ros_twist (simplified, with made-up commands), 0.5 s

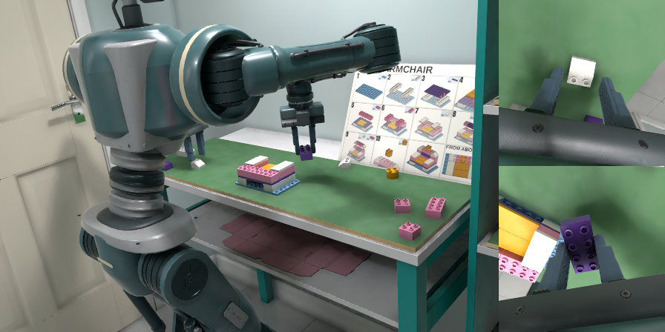R 418 -92 105, 0 -1 -100, 68 -73 1, 30. L 346 292 56, 0 0 -100, -98 -21 0, 44. Base. Camera -535 -880 531, 64 68 -35, 69 -71 -12

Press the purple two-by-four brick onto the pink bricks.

right_twist: {linear: {x: -0.155, y: 0.142, z: 0.022}, angular: {x: 0.01, y: 0.01, z: 1.26}}
right_gripper: {position: 0.000}
left_twist: {linear: {x: 0.000, y: 0.000, z: 0.000}, angular: {x: 0.00, y: 0.00, z: 0.00}}
left_gripper: {position: 0.044}
cmd_vel: {linear: {x: 0.000, y: 0.000}, angular: {z: 0.000}}
